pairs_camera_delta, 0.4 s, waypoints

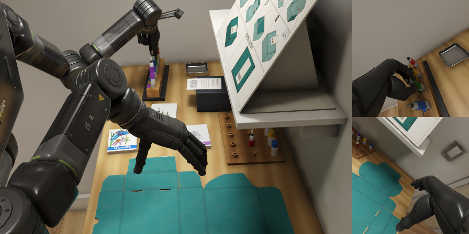R -13 92 868, 5 84 54, 99 -9 5, 96, tips 15 -12 123, 21 106 124, 4 106 125, -13 107 122, -28 104 102. L -77 -231 1627, 5 84 54, 12 53 -84, 8, tips 15 -36 124, 23 -60 125, 6 -59 125, -10 -40 61, -21 -39 55. Base. Camera 807, -5 -84 -54

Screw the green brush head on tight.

R: position x=+0 y=+0 z=+0 rotation rx=-0.1 ry=-0.2 rz=+0.2 | L: position x=+0 y=+0 z=+1 rotation rx=+1.4 ry=+25.0 rz=+16.2 grip=-8 thumb thumb_x=+2 thumb_y=-15 thumb_z=-5 index index_x=-1 index_y=+10 index_z=-4 middle middle_x=+0 middle_y=+7 middle_z=-3 ring ring_x=+0 ring_y=-1 ring_z=-3 little little_x=+0 little_y=-1 little_z=-3 | base forward=-1 left=+0 turn_left=+0.0
